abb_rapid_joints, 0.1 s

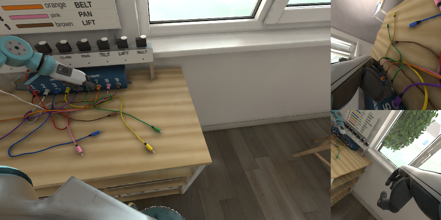R joints 82 96 -46 126 116 -56 -5, 433 -303 255, 16 23 -96, 76 59 27, 10, tips 17 29 106, 18 65 107, 6 44 74. L joints 100 98 -99 100 121 -50 -87, 446 485 44, 30 15 -94, -37 93 2, 6, tips 20 -32 107, 18 -62 108, 7 -45 64. Torso joints 202. Base. Camera 183 28 447, 56 23 -79, 38 -92 0
T_ROB_R: MoveAbsJ [82.3,96.1,-45.9,125.9,115.5,-55.5,-5.4], vmax, fine, tool0;
T_ROB_R: g_MoveTo 10.3;
T_ROB_R: Set_thumb [17.2,29.0,106.0];
T_ROB_R: Set_index [18.0,64.8,107.4];
T_ROB_R: Set_middle [6.2,43.7,73.7];
T_ROB_L: MoveAbsJ [99.8,97.6,-99.1,100.4,121.1,-50.3,-87.1], vmax, fine, tool0;
T_ROB_L: g_MoveTo 6.1;
T_ROB_L: Set_thumb [19.7,-32.3,107.3];
T_ROB_L: Set_index [18.2,-61.9,108.2];
T_ROB_L: Set_middle [6.6,-44.9,63.9];
Set_torso [201.7];
Set_base [0.0,0.0,0.0];

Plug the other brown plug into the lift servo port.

T_ROB_R: MoveAbsJ [82.3,96.0,-45.9,125.9,115.4,-55.6,-5.4], vmax, fine, tool0;
T_ROB_R: g_MoveTo 10.8;
T_ROB_R: Set_thumb [17.2,28.9,106.0];
T_ROB_R: Set_index [18.0,64.8,107.3];
T_ROB_R: Set_middle [6.2,43.9,73.3];
T_ROB_L: MoveAbsJ [100.8,99.6,-96.3,105.4,123.7,-60.1,-94.2], vmax, fine, tool0;
T_ROB_L: g_MoveTo 10.5;
T_ROB_L: Set_thumb [17.8,-29.3,107.3];
T_ROB_L: Set_index [17.5,-65.1,107.3];
T_ROB_L: Set_middle [6.6,-45.2,69.1];
Set_base [-0.1,-0.1,0.0];
